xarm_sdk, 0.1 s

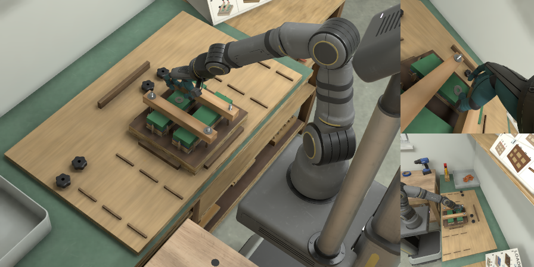R 487 22 121, 1 0 -100, 100 0 1, 21, tips 14 16 91, 14 62 91, 5 36 62. Base. Camera -166 926 1326, 34 -53 -78, -80 -60 6
arm.set_servo_cartesian([486.9, 21.9, 121.0, 179.7, -0.2, 89.9])
arm.set_gripper_position(218)
arm.move_thumb(13.8, 16.0, 90.9)
arm.move_index(13.8, 62.3, 91.2)
arm.move_middle(5.3, 36.4, 62.1)
base.move(0.0, 0.0, 0.0)

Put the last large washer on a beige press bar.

arm.set_servo_cartesian([486.3, 22.6, 105.7, 180.1, 0.2, 90.1])
arm.set_gripper_position(223)
arm.move_thumb(13.6, 16.0, 91.1)
arm.move_index(13.8, 62.2, 91.2)
arm.move_middle(5.2, 36.5, 61.3)
base.move(-0.2, 0.0, 0.0)
